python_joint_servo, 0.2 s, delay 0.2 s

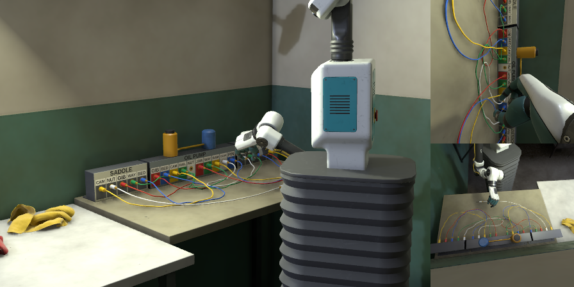R joints -7 14 131 -22 -80 -16, 375 -387 939, 6 -68 -74, 100 7 1, 12, tips 15 27 124, 15 66 125, 7 44 74, -10 40 66, -21 39 60. Torso joints 360. Base. Camera -166 1759 1442, 29 -94 -20, -96 -30 -1
arm.servo_j([-0.123, 0.249, 2.284, -0.379, -1.403, -0.275])
arm.gripper.move(0.012)
arm.move_thumb(0.015, 0.027, 0.124)
arm.move_index(0.015, 0.066, 0.125)
arm.move_middle(0.007, 0.044, 0.074)
arm.move_ring(-0.010, 0.040, 0.066)
arm.move_little(-0.021, 0.039, 0.060)
torso.move(0.360)
base.move(0.000, 0.000, 0.000)

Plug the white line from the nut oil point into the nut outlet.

arm.servo_j([-0.273, 0.251, 2.326, -0.571, -1.514, -0.014])
arm.move_thumb(0.015, 0.028, 0.124)
arm.move_ring(-0.010, 0.040, 0.067)
